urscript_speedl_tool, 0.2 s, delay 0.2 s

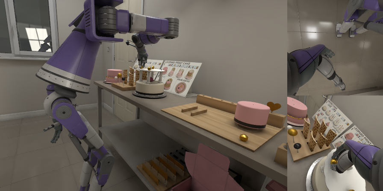R -15 65 1194, 0 100 -1, 40 1 92, 17, tips 15 31 124, 24 62 125, 7 63 125, -10 42 56. L -600 545 941, -22 40 -89, -25 -90 -35, 96, tips 15 12 123, 21 -106 124, 4 -106 125, -13 -107 122. Base. Camera 1079, 1 24 97, 100 -6 0

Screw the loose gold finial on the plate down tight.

speedl(in_tool([0.001, -0.001, 0.003, -0.02, 0.03, 2.19]), a=5) # right
rq_move(252) # right
set_thumb([0.000, 0.000, 0.000]) # right
set_index([0.000, 0.000, 0.000]) # right
set_middle([0.000, 0.000, 0.000]) # right
set_ring([0.000, 0.000, 0.000]) # right
speedl(in_tool([0.000, 0.000, 0.000, 0.00, 0.00, 0.00]), a=5) # left
rq_move(0) # left
set_thumb([0.000, 0.000, 0.000]) # left
set_index([0.000, 0.000, 0.000]) # left
set_middle([0.000, 0.000, 0.000]) # left
set_ring([0.000, 0.000, 0.000]) # left
set_base([0.000, 0.000, 0.00])
